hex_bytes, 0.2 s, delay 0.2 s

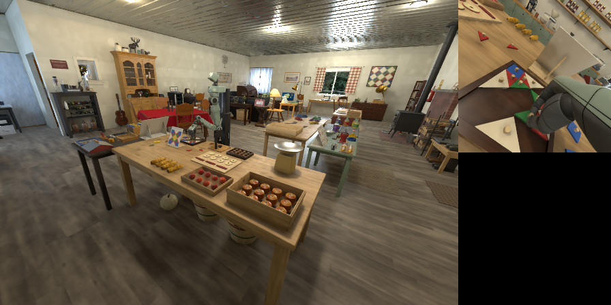R -466 702 2232, -1 100 -1, -56 -1 -83, 0, tips 19 44 149, 22 70 150, 8 53 81, -13 49 72. Base. Camera 756, 1 38 92, 100 -3 0

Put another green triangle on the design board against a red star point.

7D57F781C80180180EFFF800800800800800800800800800800800800800800800
